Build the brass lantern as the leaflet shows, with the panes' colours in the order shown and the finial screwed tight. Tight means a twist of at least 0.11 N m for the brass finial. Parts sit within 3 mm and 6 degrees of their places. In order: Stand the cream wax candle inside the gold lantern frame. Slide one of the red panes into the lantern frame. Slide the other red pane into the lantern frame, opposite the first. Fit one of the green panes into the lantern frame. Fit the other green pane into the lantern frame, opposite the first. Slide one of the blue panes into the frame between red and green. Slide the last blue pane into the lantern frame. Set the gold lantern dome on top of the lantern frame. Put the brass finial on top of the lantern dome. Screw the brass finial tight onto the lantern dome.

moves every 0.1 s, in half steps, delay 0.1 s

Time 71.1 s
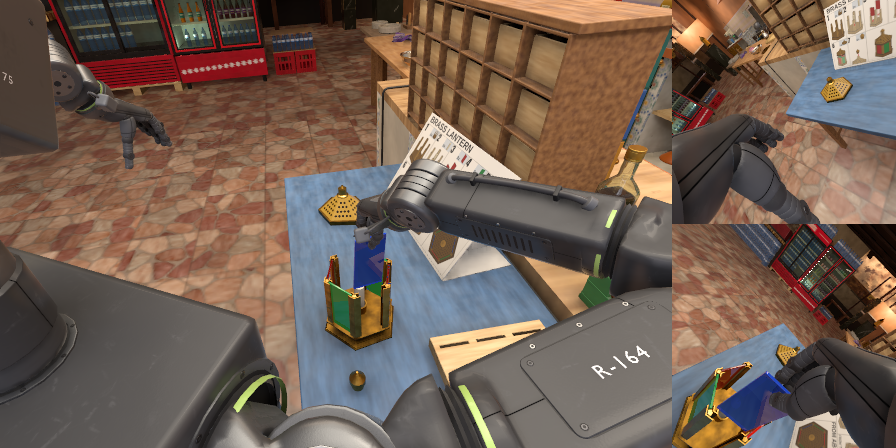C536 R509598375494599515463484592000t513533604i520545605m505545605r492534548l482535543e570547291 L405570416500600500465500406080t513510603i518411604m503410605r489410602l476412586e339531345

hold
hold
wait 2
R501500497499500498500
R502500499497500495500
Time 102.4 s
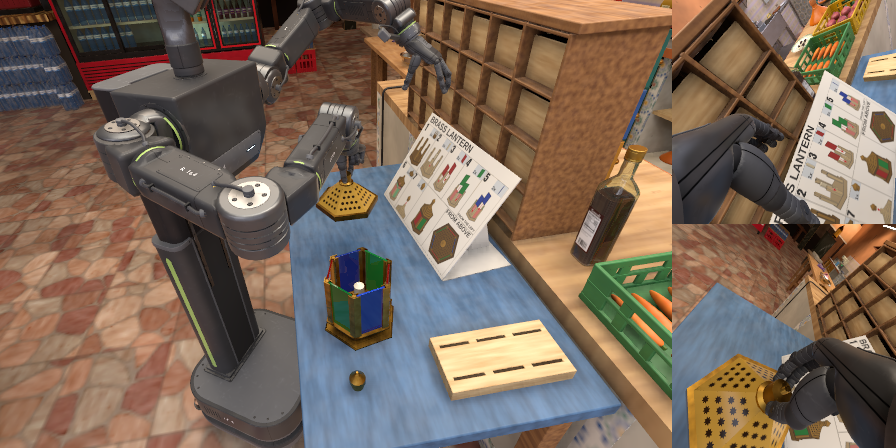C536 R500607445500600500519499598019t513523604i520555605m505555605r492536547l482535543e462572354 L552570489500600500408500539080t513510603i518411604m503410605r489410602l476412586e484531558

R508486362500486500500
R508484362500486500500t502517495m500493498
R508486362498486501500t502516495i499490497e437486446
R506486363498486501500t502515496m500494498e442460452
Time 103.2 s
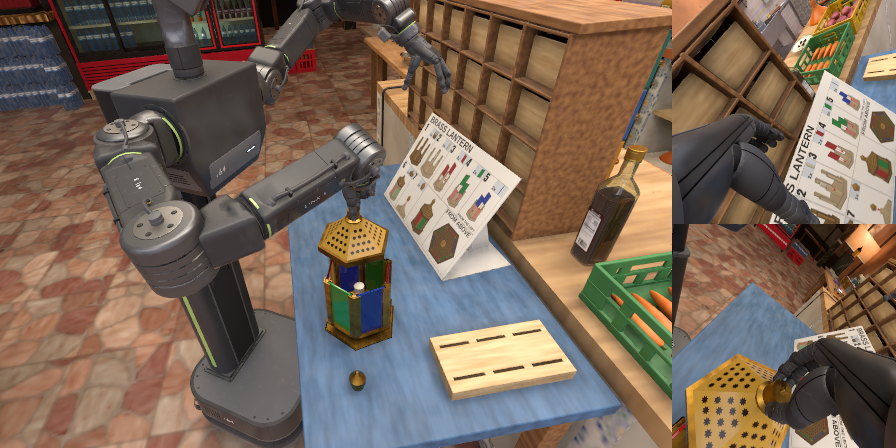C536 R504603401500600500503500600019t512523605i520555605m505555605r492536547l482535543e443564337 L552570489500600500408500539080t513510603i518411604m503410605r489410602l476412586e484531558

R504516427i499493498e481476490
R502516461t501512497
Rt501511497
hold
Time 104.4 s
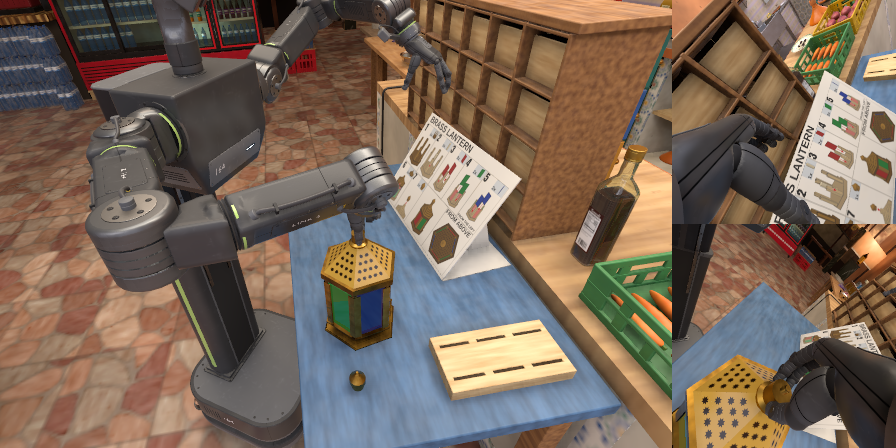C536 R505605389500600500500500600019t513523604i520555606m505555605r492536547l482535543e440561336 L552570489500600500408500539080t513510603i518411604m503410605r489410602l476412586e484530558

Rt502521493i498487496m500491497
R497500499500498500500t502522492
R495504498501498497500
R495508498t503521493
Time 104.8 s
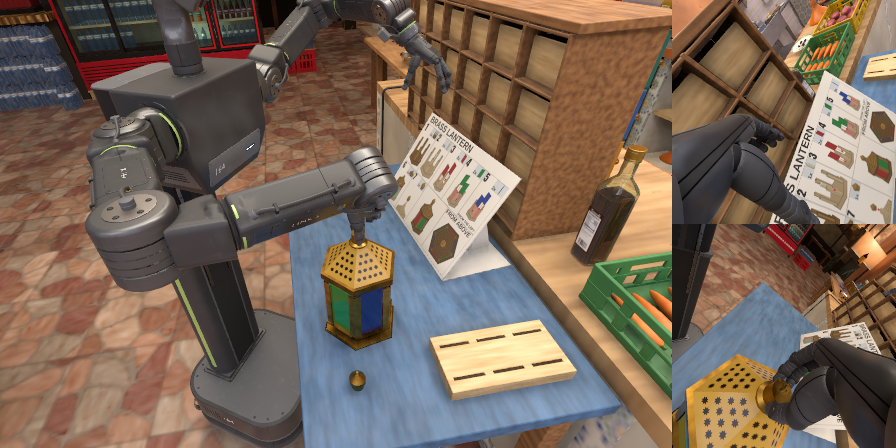C536 R505605389500600500499500600019t512523604i520555606m505554605r492536547l482535543e440561336 L552570489500600500408500539080t513510603i518411604m503410605r489410602l476412586e484530558

R495510498t503519494i498488496m500492497
R497510499t502518494i498489496m500493497
R497510499t502516495i498490497m500494497
R497510499t502515496i498491497m500495498
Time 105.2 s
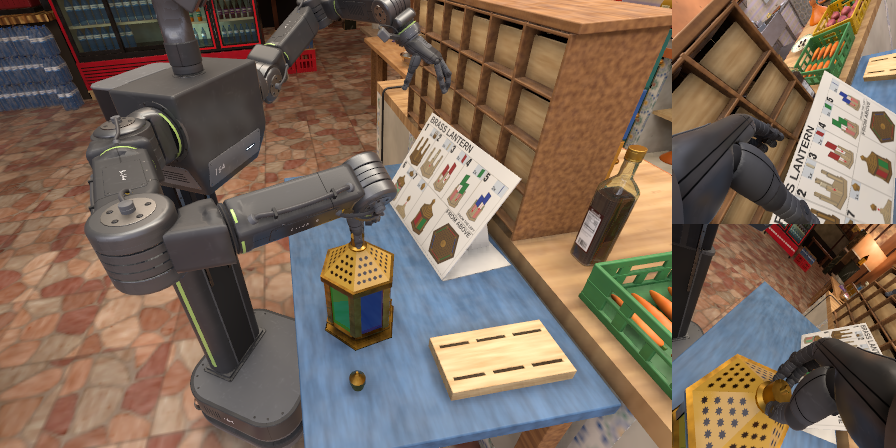C536 R505607389501600500499500600019t513523604i520555605m505554605r492536547l482535543e440562335 L551570489500600500408500539080t513510603i518411604m503410605r489410602l476412586e484530558

R497512499t502514496
R496512500t502515496
R496510502i499490497
R496508502t502517495i499489497m500494498
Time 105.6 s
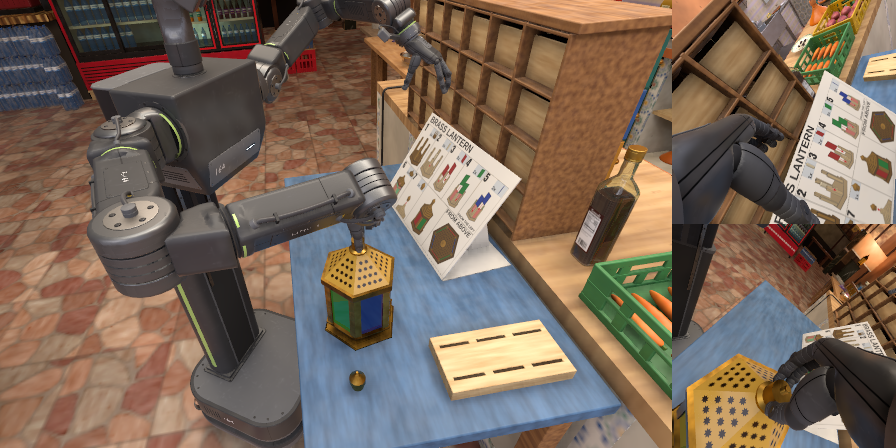C536 R505610389501600500499500600019t513523604i520555605m505555605r492536547l482535543e440563335 L552570489500600500408500539080t513510603i518411604m503410605r489410602l476412586e484530558

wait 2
R497500499i498490497
Rt501515495
Rt501515496i498491497m500495498
R497502499t501511497i499493498m500496499
R497500499t500504499i500498499m500499499
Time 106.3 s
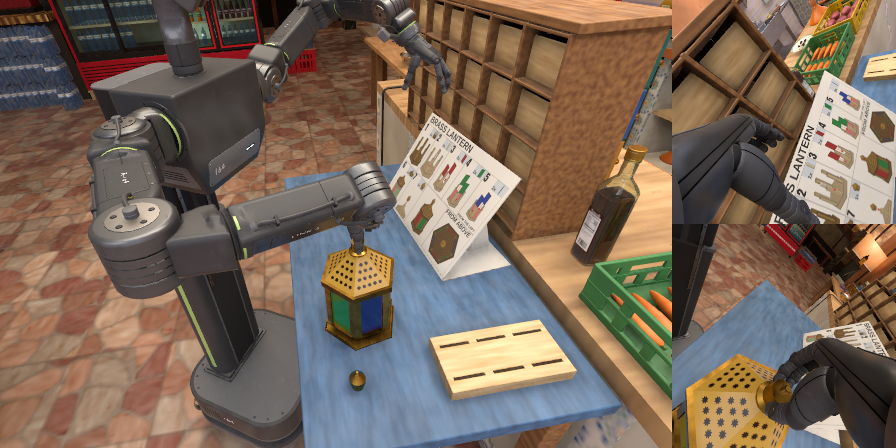C536 R505611389501600500499500600022t512522604i520556606m505556605r492536547l482535543e440563335 L552570489500600500408500539080t513510603i518411604m503410605r489410602l476412586e484530558

Rt500499500i500501500m500501500
Rt500499500i500501500m500501500
Rt500498500i500502500m500502500
Rt500498500i500502500m500502500
R497498499t500496500i500505500m500504500r500499501l500500501
Rt500497500i500503500r500498503l501498502
Rr500499505l500499503
R498484501t500496500i500504500m500504500l500499503
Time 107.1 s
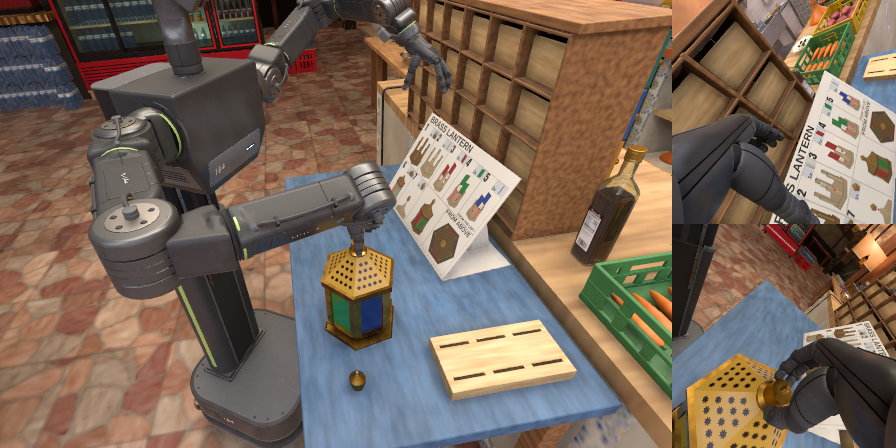C536 R505611389501600500499500600030t512518604i520561606m505560605r492534549l482533544e440563335 L552570489500600500408500539080t513510603i518411604m503410605r489410602l476412586e484530558

R498460501t500493500i500507500m500507500r500500502l500500505
R496448480500510500500r500500502
R493456440500528500500m500504500e461478482
R489486399501548502500r500500502e429490470
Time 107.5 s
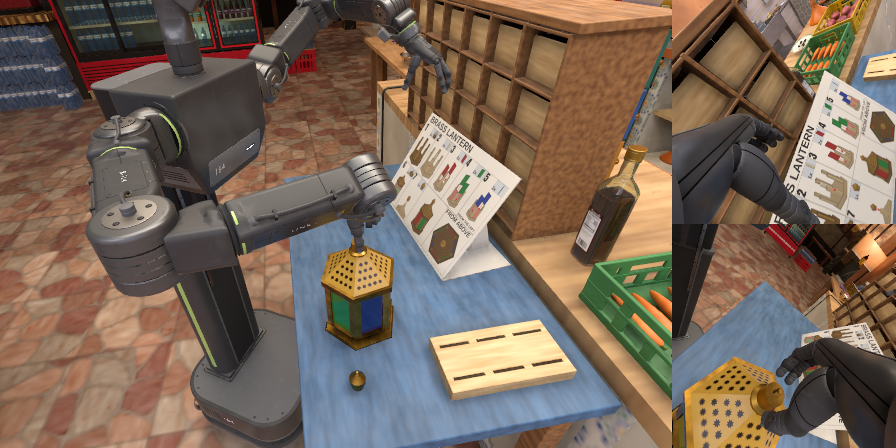C536 R505605387501600500501500600043t512512604i520567606m505567605r492534553l482533549e437561334 L552570489500600500408500539080t513510603i518411604m503410605r489410602l476412586e484530558

R486526369501564502500e411506466
R485562358501568502500r500500502e413522469
R485592363498566501500
R487614380498558501500
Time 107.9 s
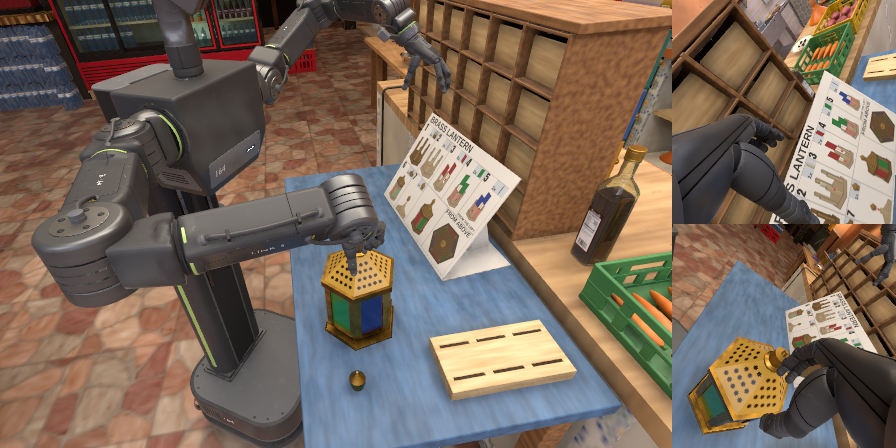C536 R503609367500600501535499594044t512511604i520567606m505568605r492534555l482533549e424563329 L551570489500600500408500539080t513510603i518411604m503410605r489410602l476412586e483531558

R490634401498548501500
R492648425498536501500
R492658452497524499500e503556505
R494648472497514499500e512554509
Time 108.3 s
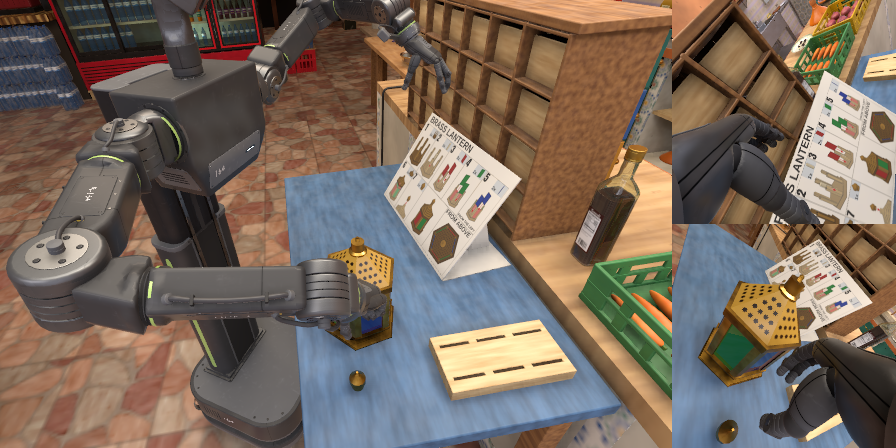C536 R502631351499600501558500581044t512511604i520567606m505568605r492534555l482533549e419572328 L551570489500600500408500539080t513510603i518411604m503410605r489410602l476412586e484531558

R496622488e522546511
R496586497e516534509
hold
R497518504499500498500
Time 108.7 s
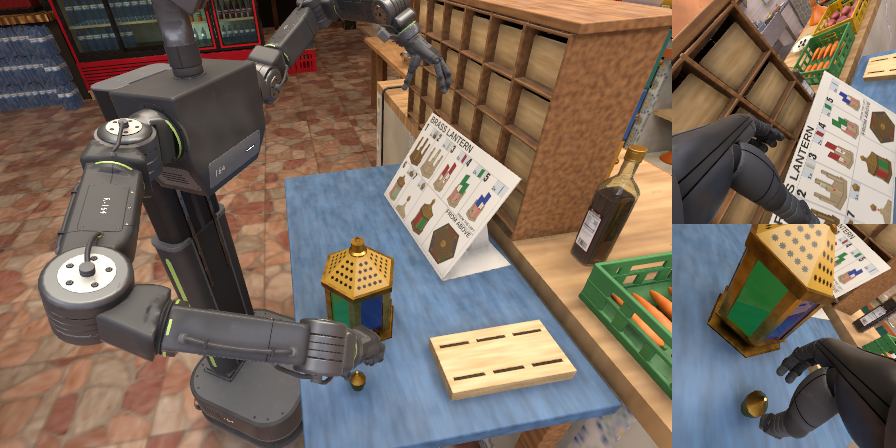C536 R501650348499600500562500579044t512511604i520567606m505568605r492534555l482533549e421578330 L551570489500600500408500539080t513510603i518411604m503410605r489410602l476412586e484531558

R499504503
hold
hold
R498516501t500503500i500497500m500497500
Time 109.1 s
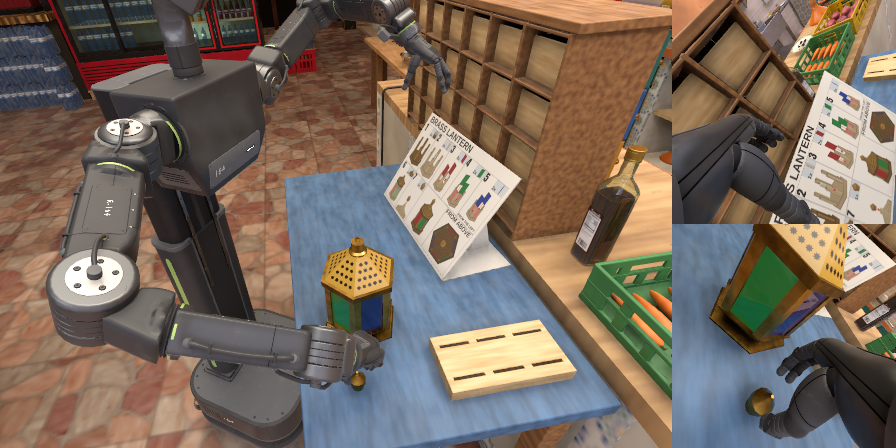C536 R502652349500600500562500579044t512511604i520567606m505568605r492534555l482533549e422578330 L551570489500600500408500539080t513510603i518411604m503410605r489410602l476412586e483531558

R498532501t501504500i500498500m500498500
R498544501t501516498i499492499m500493499r500500499l501500499
R497544499t500501500i500499500m500499500r500500501l500500501
R498532501t501512498i499493499m500493499r500500499l500500499
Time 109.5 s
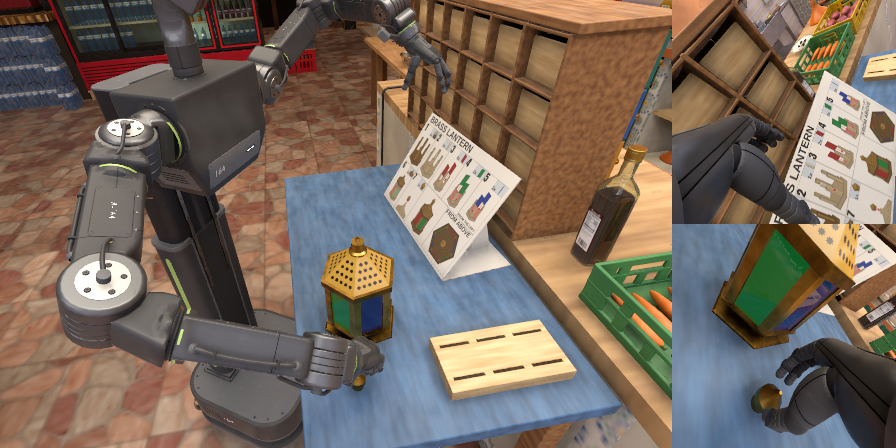C536 R502658349500600500562500579029t513520604i520562605m505563605r492534555l482533549e423581331 L551570489500600500408500539080t513510603i518411604m503410605r489410602l476412586e483531558

Rt500495500i500501500m500501500r500500501l500500501
Rt500495500
Rt499493501i500503501m500503501
Rt500497501
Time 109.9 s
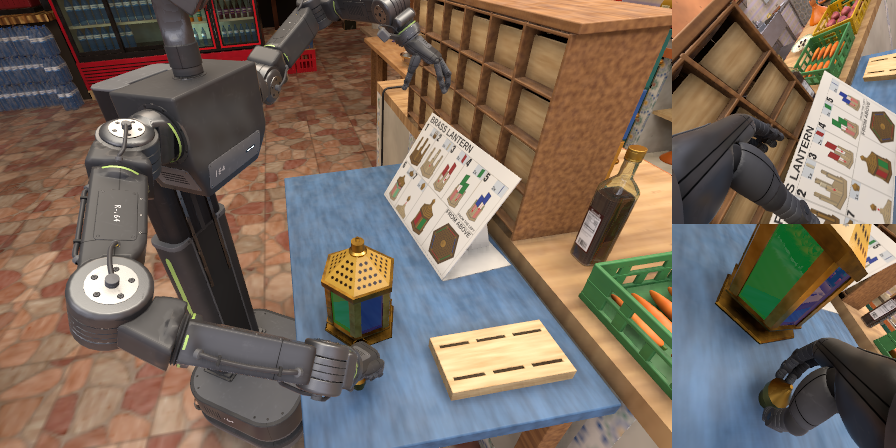C536 R502660349500600500562500579037t513514604i520564606m505564605r492534556l482533550e424582331 L551570489500600500408500539080t513510603i518411604m503410605r489410602l476412586e483531558

hold
Rt500501500i500499500
hold
R498498501
Rt500501500
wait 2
R498500501t500505500i500494500m500494500
Rt500505500
Rt500505500m500495500
R498500501t500508498i500495498m500497498r500500499l500500499
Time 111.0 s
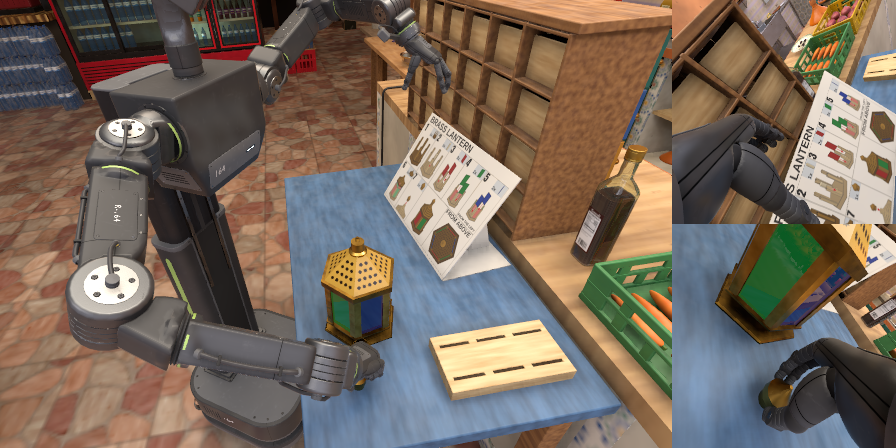C536 R502660349500600500562500579028t513518605i520559606m505559606r492534556l482533550e424582331 L551570489500600500408500539080t513510603i518411604m503410605r489410602l476412586e483531558

Rt501519495i499490497m500493497r500500497l500500498
R498496501t502522493i499488496m500491496
R498472501r500500498l501500498
R499442503500498500500t503522494i498487497m500490497r500500498l501500498
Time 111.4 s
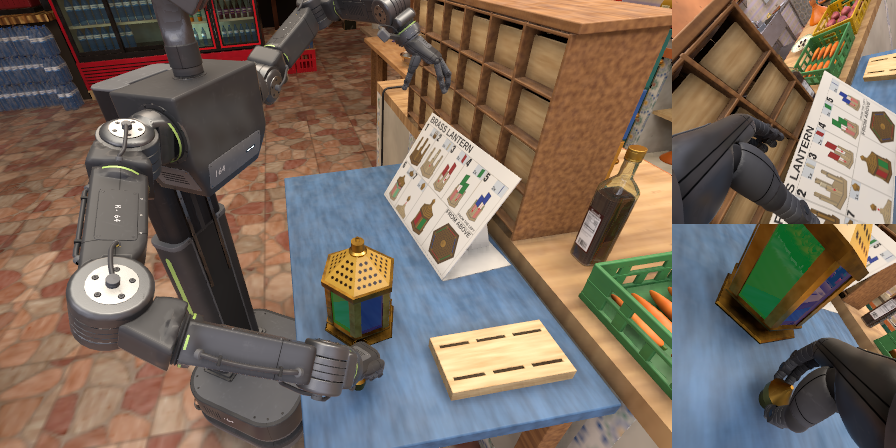C536 R502660349500600500562500579025t512521604i520558605m505558605r492534553l482533548e423582331 L551570489500600500408500539080t513510603i518411604m503410605r489410602l476412586e483531558

R499398510500496500500t502521494r500500498e483450486
R500366521500490500500t502519494i498488497m499491497r500500498l500500498e481438485
R501346536500484500500t502515496i499491498m499493498r500500498l500500498e489434488
R502340554500476500500t502511497i499493498m500496498r499500498e501440493
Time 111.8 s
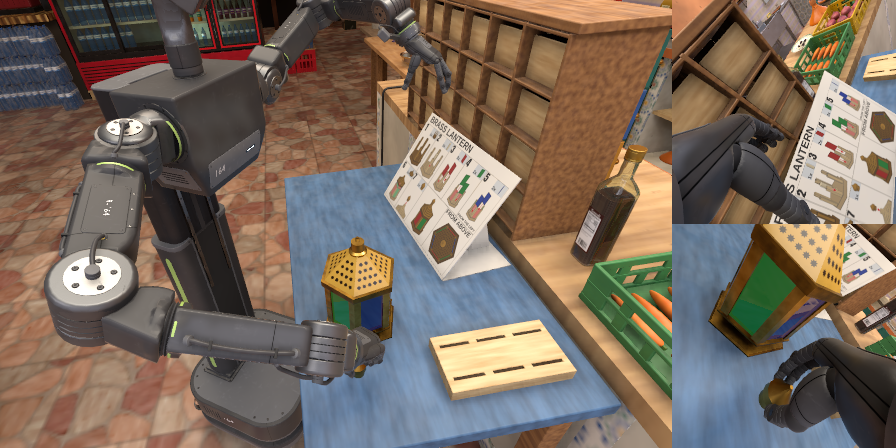C536 R502644351500600500559500581025t512520604i520558606m505558605r492534551l482533546e420573329 L551570489500600500408500539080t513510603i518411604m503410605r489410602l476412586e483531558

R505344572500466500500t502508498i499494498m500497499r499500498l500500498e515442499
R505352590501458502500t501506499i499495499m500498500r500501498l500501499
R508364607501450502500t501509498i499494499m500497499r500501499
R507374619501444502500t501515496i499492498m500494498
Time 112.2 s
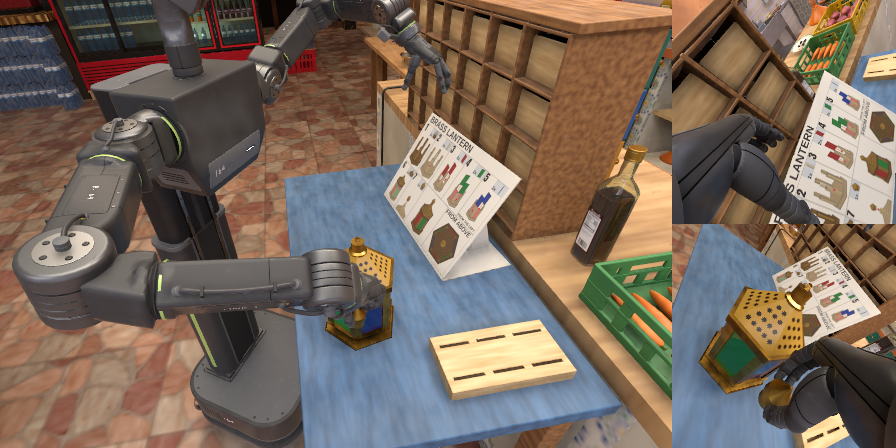C536 R503619362501600499543500590027t513519604i520558605m505558605r492534548l482534544e424565329 L551570489500600500408500539080t513510603i518411604m503410605r489410602l476412586e484531558

R507384628501440502500t502517496i499490498m500493498r500501499l500501499
R507394628501440502500e588450537
R505428606501450502500t502517496e576452536
R502464576501464502500t501515496m500494498r500501499e557462531
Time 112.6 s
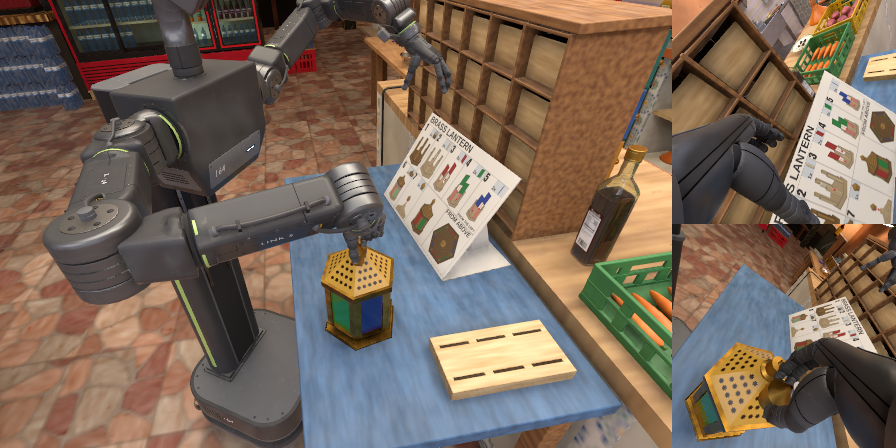C536 R504601382500600499512501599025t513520604i520558606m505558605r492535548l482535543e436557334 L552570489500600500408500539080t513510603i518411604m503410605r489410602l476412586e483531558

R499490541502480499500t501512497i499492498m500495498
Rt501509498i499493498m500496499
R497500504t501508498i499494498m500497499
Rt501508499i499495499r500500501
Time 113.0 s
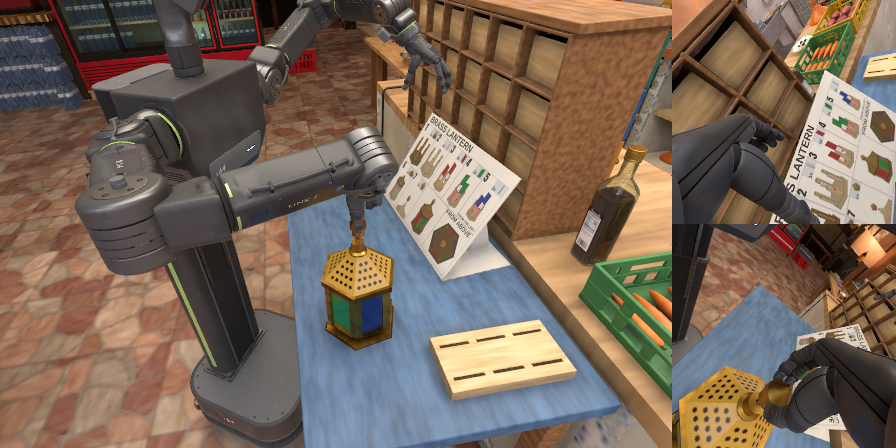C536 R505598389500600500500500600026t513519604i520558606m505558605r492536547l482535543e440555336 L552570489500600500408500539080t513510603i518411604m503410605r489410602l476412586e483531558

Rt501509498i499494499
R498498501t501514497i499492498m500495498
Rt501513497r499500500
Rt501512497i499493498m500496499r499500499
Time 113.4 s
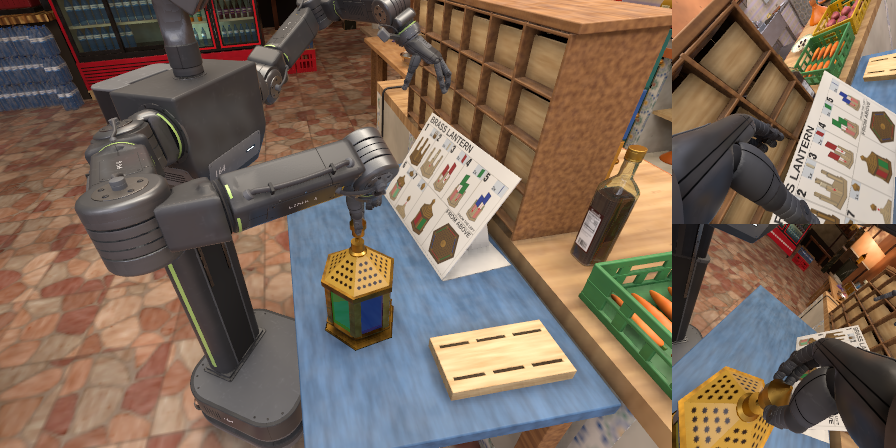C536 R505598389500600500500500600026t513519604i520558606m505558605r492536548l482535543e440555336 L552570489500600500408500539080t513510603i518411604m503410605r489410602l476412586e483531558

hold
hold
R496500500t502512497
R495502498499500503500t502513497i499492498
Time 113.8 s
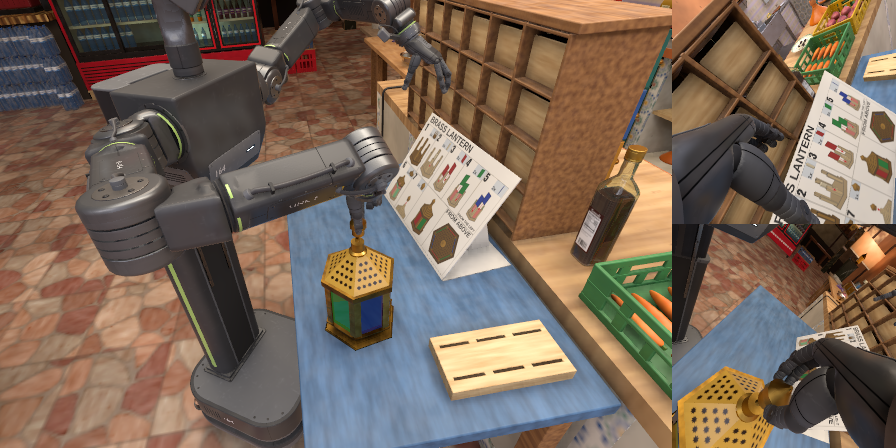C536 R505598389500600500500500600026t513520604i520558606m505558605r491536547l482535543e440555336 L552570489500600500408500539080t513510603i518411604m503410605r489410602l476412586e483531558

R495506498m500495498
R495508498t501513497
R496510497
R497510499i498492498
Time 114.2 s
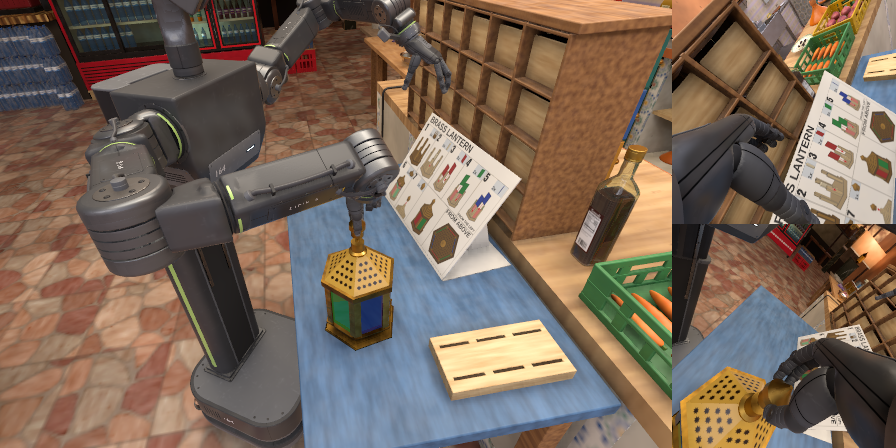C536 R504599389499600500500500600026t513520604i521558606m505558605r491536547l482535543e440556336 L552570489500600500408500539080t513510603i518411604m503410605r489410602l476412586e483531558

R497510499
R497510499
R497508499t501514497i499491498
Rt501515497
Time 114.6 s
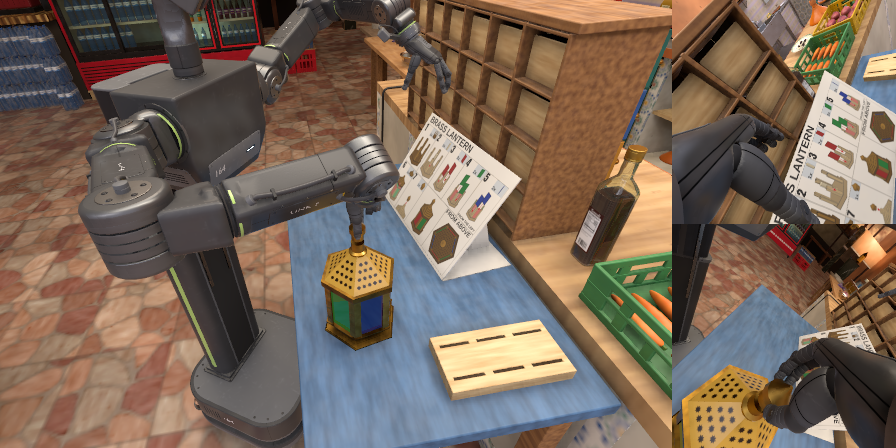C536 R504601389499600500500500600026t513520604i520558606m505558605r491536547l482535543e440557336 L552570489500600500408500539080t513510603i518411604m503410605r489410602l476412586e483531558

hold
Rt501514497
Rt501512497i499492498m500496499
Rt501511497i499493498m500497499
R498500501500504500500t501509498i499494499
R496500502500522500500m500498500
R496500500500548500500t501512497i499493498m500496499
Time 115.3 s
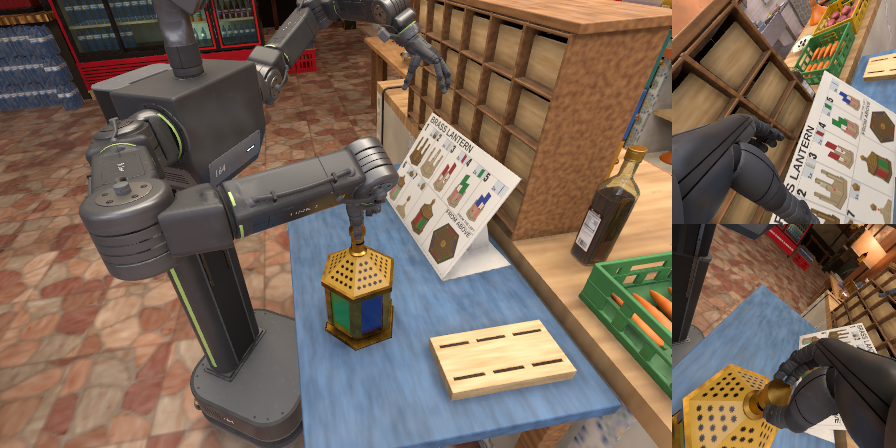C536 R505602389499600500501500600026t513519604i520558606m505558605r491536547l482535543e440557336 L551570489500600500408500539080t513510603i518411604m503410605r489410602l476412586e483531558

R496500500500582500500t501514497i499492498e447480478
R497500499500608500500t502513497i499493498
R496500502500624500500i499492498m500495499
R496500502502630499500t503513497
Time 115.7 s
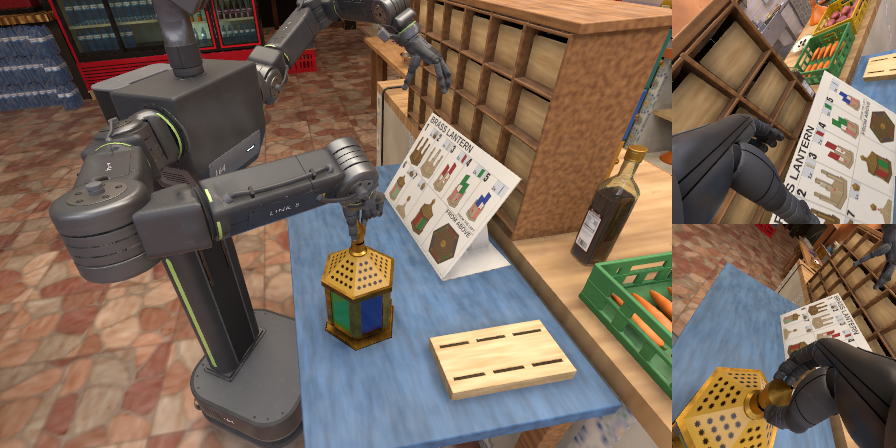C536 R504602389498600499545502589026t512520604i520558605m505558605r491536547l482535543e431552332 L551570489500600500408500539080t513510603i518411604m503410605r489410602l476412586e483531558

R496500502501632497500
R496500502501632497500
R497500504501634497500e520458516
R497500504501634497500
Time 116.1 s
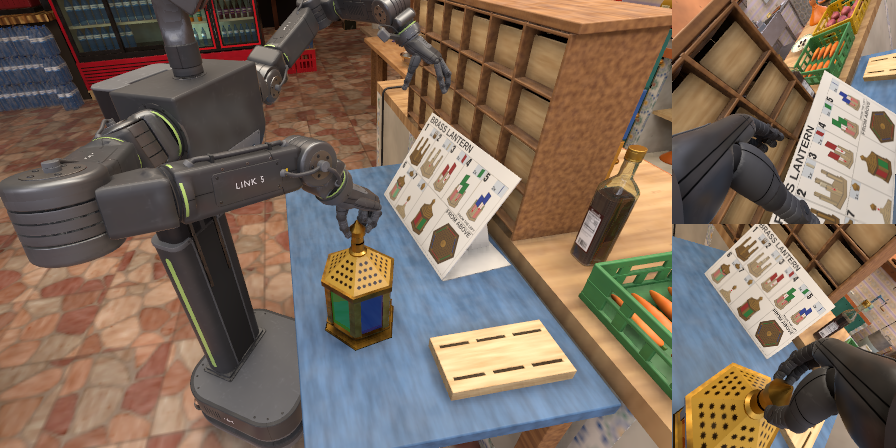C536 R504602389498600500594502535026t512520604i521558605m506558605r491536547l482535543e427545333 L552570489500600500408500539080t513510603i518411604m503410605r489410602l476412586e484531558

R499500503501634497500e573458543
R499500503498628496500e585436561
R499498503498594496500e569440556
Rt505513497
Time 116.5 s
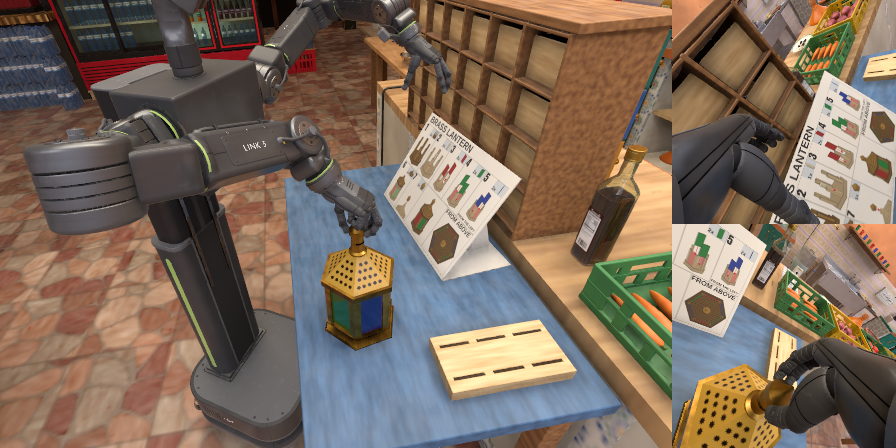C536 R504602389499600503593501464026t511520604i520557605m506559605r491536547l482535543e438537340 L551570489500600500408500539080t513510603i518411604m503410605r489410602l476412586e484530558

hold
hold
Rt506512497i498493498
hold
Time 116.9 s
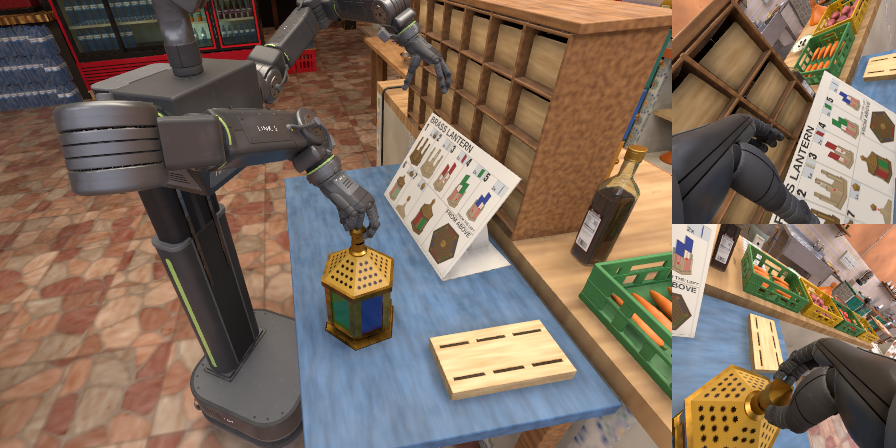C536 R505602389501600502587500450026t512520604i520558605m505559605r491536547l482535543e440535342 L551570489500600500408500539080t513510603i518411604m503410605r489410602l476412586e484530558

R498500501499492503500t502506499i499496499m500497499
R498498501498478505500t499500500i501499500m500501500
R500498500499446510500t499499500i501500500
R500498500500408513500t499499500i501501500m500502500e452516469
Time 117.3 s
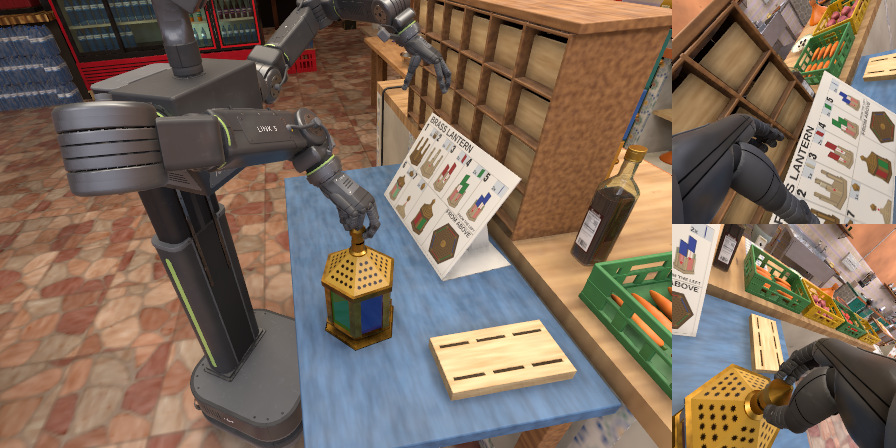C536 R505602389499600501590502456028t512519604i520559606m505560606r491536547l482535543e438535341 L551570489500600500408500539080t513510603i518411604m503410605r489410602l476412586e484530558

R500498500501378515500t499498500i500502500m500502500
R499496498501362515500t499497500i500503500m500503500
R500496500499354514500t500497500i500503500m500503500
R503496501494352514500i500503500m500501500r500500501l500499502
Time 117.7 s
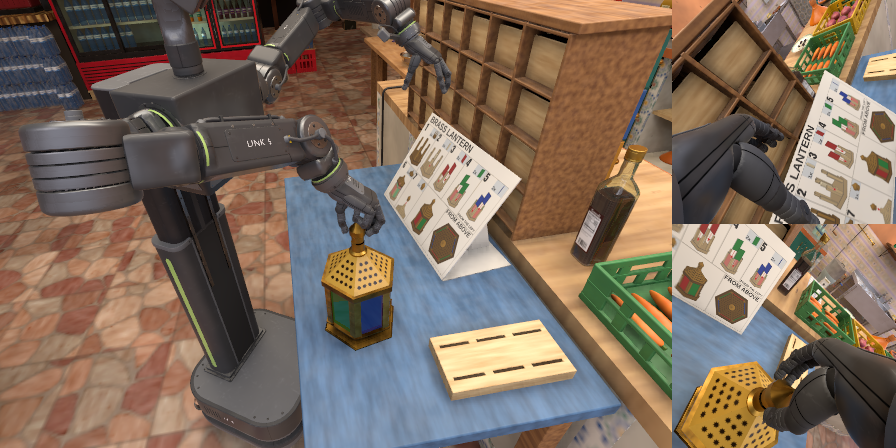C536 R504602390489599497597512520033t512516604i521561606m505563606r491536547l482535543e432539336 L551570489500600500408500539080t513510603i518411604m503410605r489410602l476412586e483531558

R502498504491352514500t501500500i499502500r500498505l501498503
R500498504491352512500r500499504l501498504e556538515
R496498505493352508500l500499503
R493498504495352503500r501499503l500500502e560522527
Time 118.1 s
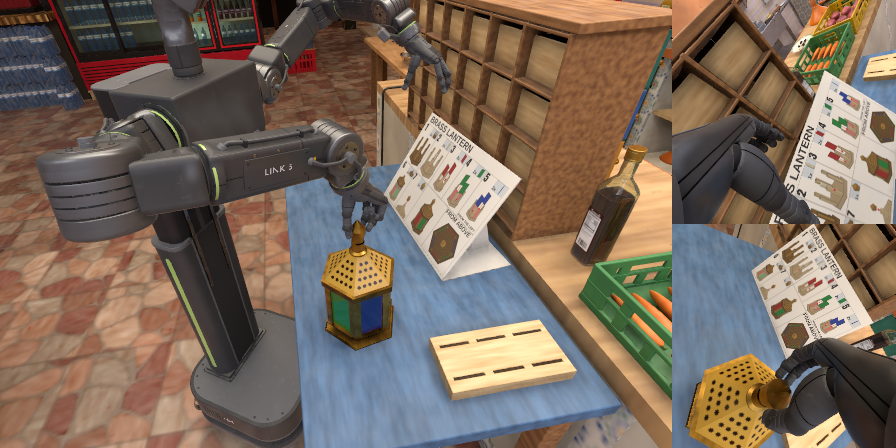C536 R505602389490598481550521584035t512516604i520563606m505563606r491535551l482533547e439546337 L552570489500600500408500539080t513510603i518411604m503410605r489410602l476412586e484531558

R490498503498352501500e561494538
R492500502500352500500r500499503l501500501e561464551
R494498501500376500500l500500501e550452550
R496498500500422500500l500500501
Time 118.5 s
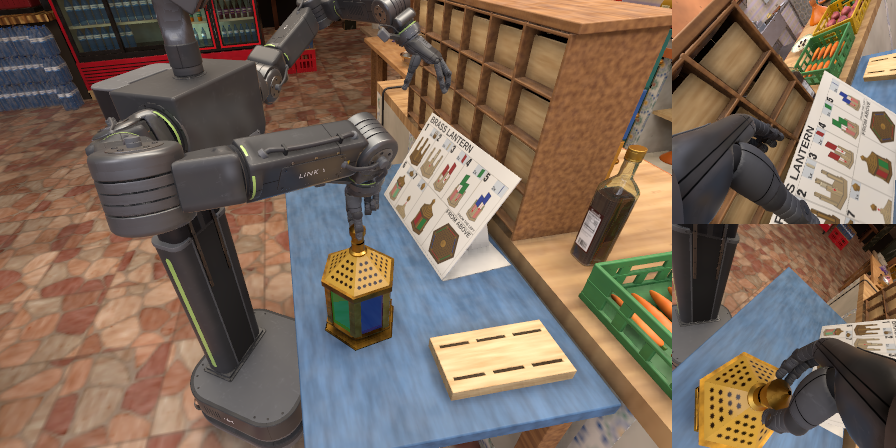C536 R504602390507597478472523593035t512516604i520563606m505563606r492533554l482533548e448543344 L551570489500600500408500539080t513510603i518411604m503410605r489410602l476412586e483531558

R497498499500464500500l500500502
hold
hold
hold
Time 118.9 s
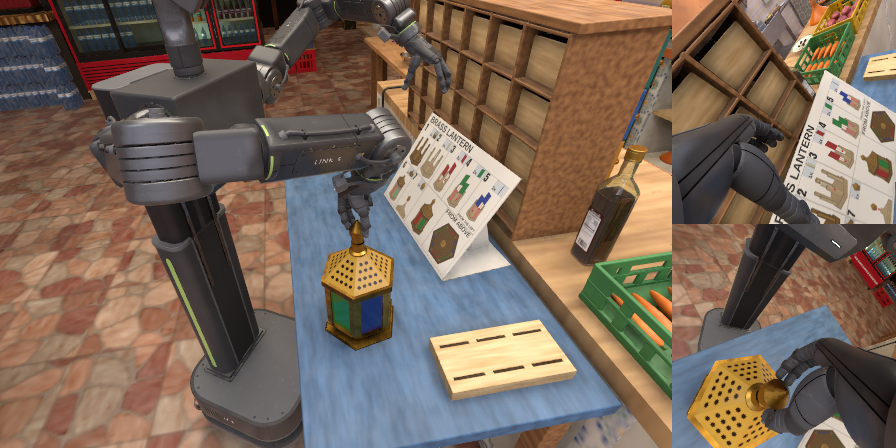C536 R505602390512597481450522584035t513516604i520563606m505563606r492533555l482533550e449541346 L552570489500600500408500539080t513510603i518411604m503410605r489410602l476412586e483531558

R497498499500506500500t500503500i500497500m500497500e500490504
R498498501500514500500m500498499e498484505
R498498501500534500500t501515497i499492499m500493498r500501499l500500498
R498498501500556500500t502526492i499487497m500488496r500500498l501500498
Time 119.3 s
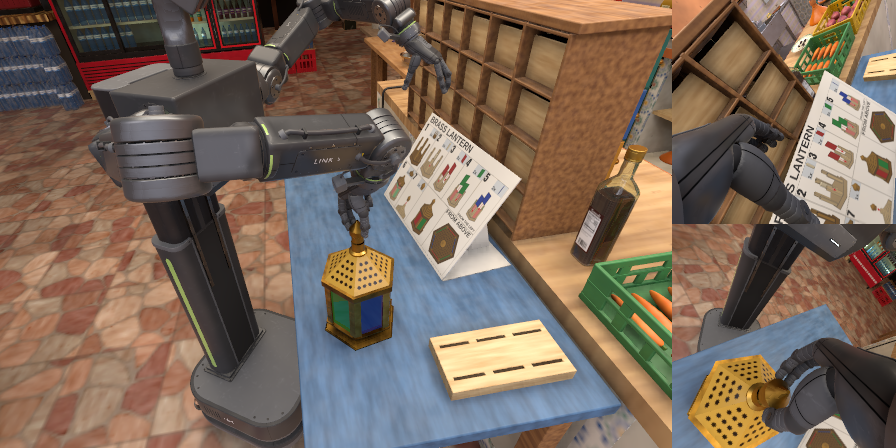C536 R505602390511597480454522586031t513517605i520561605m505561605r492533555l482533550e449539346 L552570489500600500408500539080t513510603i518411604m503410605r489410602l476412586e483531558

R497500499500588500500t504534486i499484495m499485494r500500497e467480486
R500500500500614500500t505531488i499486495m499488495l501500498
R500498500500634500500t505529490i498486496m500489497r500500498
R500498500500642500500t506524492i498488497m500491498r500500498l500500498e453470484
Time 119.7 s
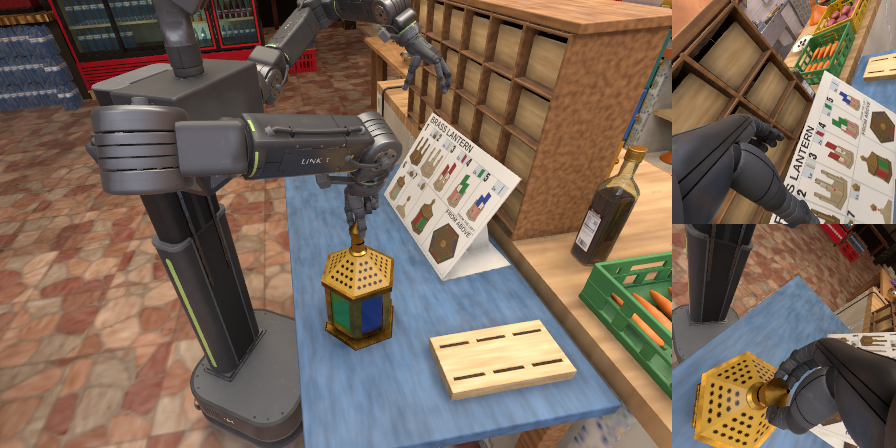C536 R505602389500597477500523597025t510520604i521558605m505557603r492534552l482533548e443535344 L552570489500600500408500539080t513510603i518411604m503410605r489410602l476412586e483531558

R500498500500644500500t505519495i498492498m500494499r500500498l500500498e456476485
R499500498502644499500t505514497i498494499m500496499r500500498e465490485
R499500498501644497500t505510498i499496499m500498499r500500498l500501498e475492491
R499500498501644497500t505508499i499497500m500499500r500501498e488484502
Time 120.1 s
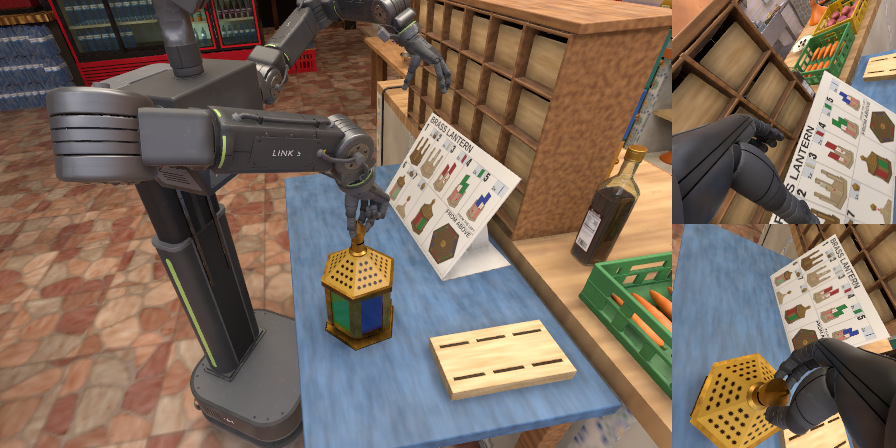C536 R505602389483597484570524568026t511519604i520559605m505557604r492533550l482533545e436532342 L552570489500600500408500539080t513510603i518411604m503410605r489410602l476412586e483531558

R497500499501644497500t505506499i499497500m501499500e503484510
R497500499501644497500t504508499i499496499r500501500l500501500
R497500499499644498500m500498500r500501500l500501500
R499500498499644498500t503510498i499495499m500496499r500501499l500501499
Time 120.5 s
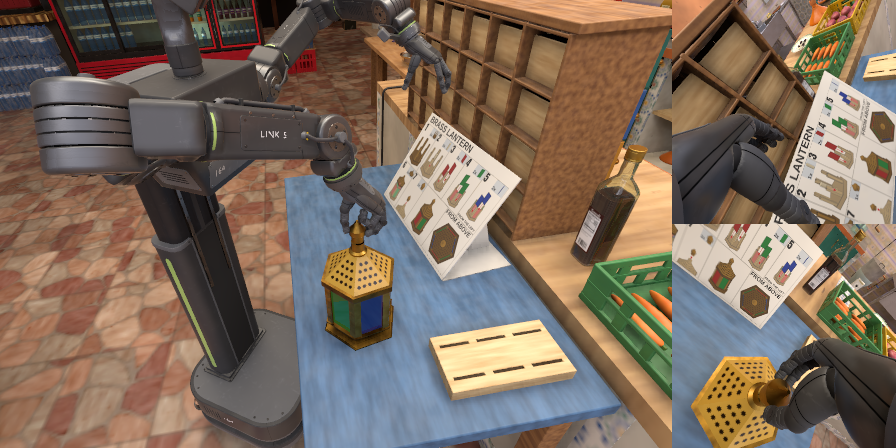C536 R505602389477597501597523496028t512519605i520559605m505559605r492534549l482534544e437528344 L551570489500600500408500539080t513510603i518411604m503410605r489410602l476412586e483530558

R497500499497644499500t503512497i499494499m500495499e549462558
R497500499497636499500t503513497r500501499e549458567
R497500499497600499500m500494499
Rt503513497i499493499
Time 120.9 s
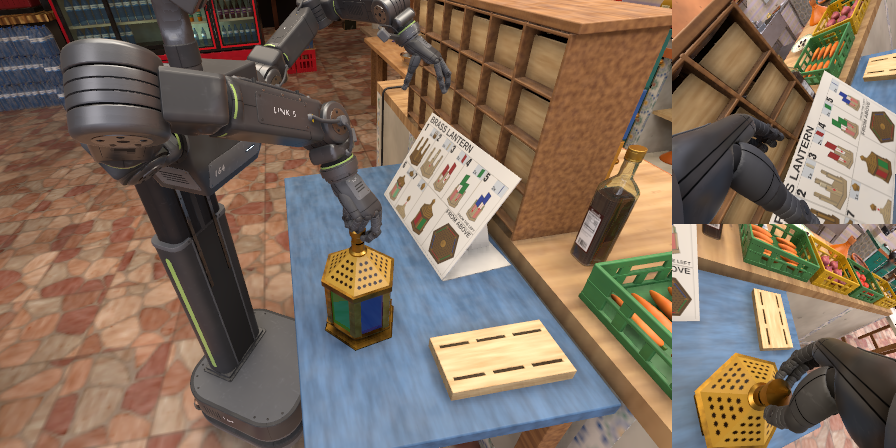C536 R505602389484597517566523429027t512519604i519559605m505559605r492536548l482535543e444522353 L551570489500600500408500539080t513510603i518411604m503410605r489410602l476412586e484531558

hold
Rt503512497
Rt503511498i500494499m501495499
Rt503510498i500495499m501496499
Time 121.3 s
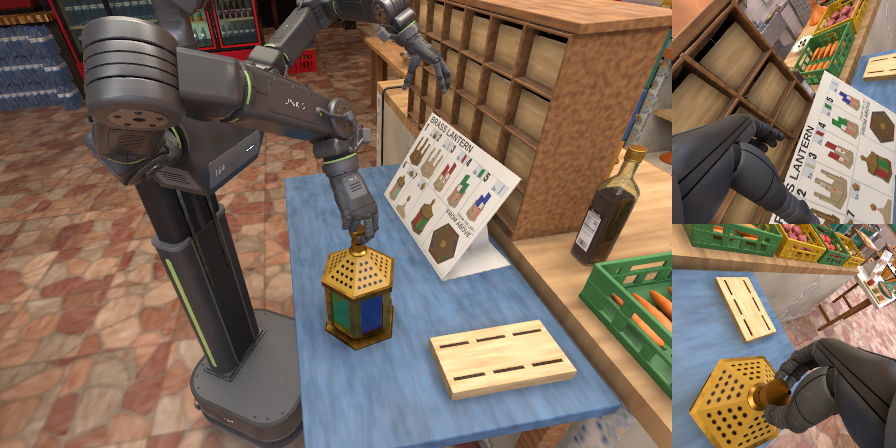C536 R505602389487597518554522419027t512519604i520559606m505558605r492536547l482535543e445521355 L551570489500600500408500539080t513510603i518411604m503410605r489410602l476412586e484531558

R498500501500492500500t502505499i500498499m500498499
R499500503500476500500t500501500i499500500m499500500
R502500504502446499500t500499500i499501500m500501500e481508478
R502500504502408499500t500499500i500502500m500502500
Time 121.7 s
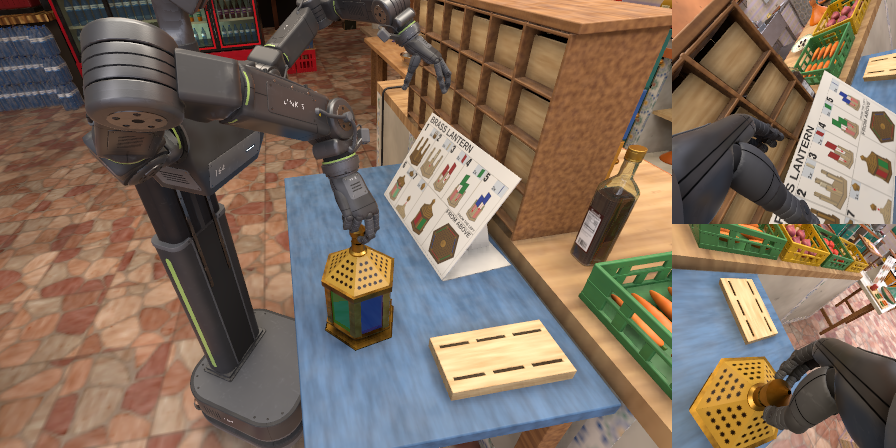C536 R505602389485597517563522426030t512518605i519560606m504560605r492536547l482535543e444521353 L552570489500600500408500539080t513510603i518411604m503410605r489410602l476412586e484531558

R499498503500376500500t500498500i500502500m500502500
R497498504500358500500t500497500i500503500m500502500e457542441
R496498502500352500500
R496498502502352499500t500499500r500500501l500499502
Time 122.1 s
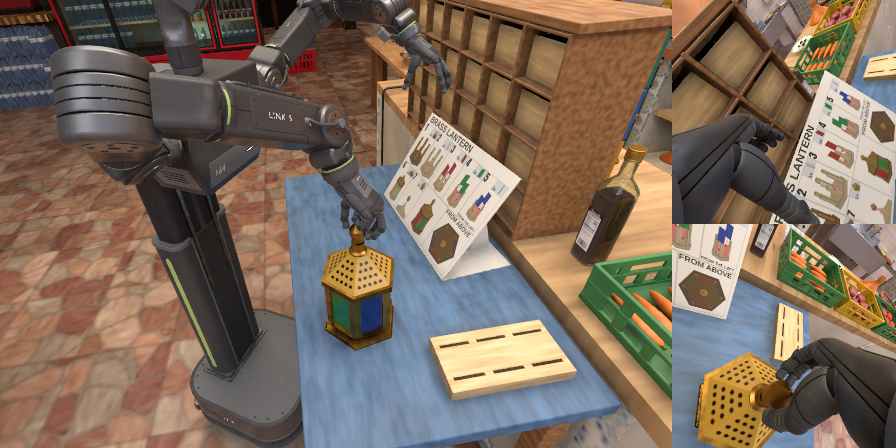C536 R505602390476597502596524487035t512515605i519563605m504562605r492536547l482535543e438527345 L551570489500600500408500539080t513510603i518411604m503410605r489410602l476412586e483531558

R496500502502352499500r500497503l500499503
R497500504504352498500m501501500r500498505l501498504e498568467
R496500502504350498500r500499503l500500503
R495498503504350498500i501500500r500500502l500500502
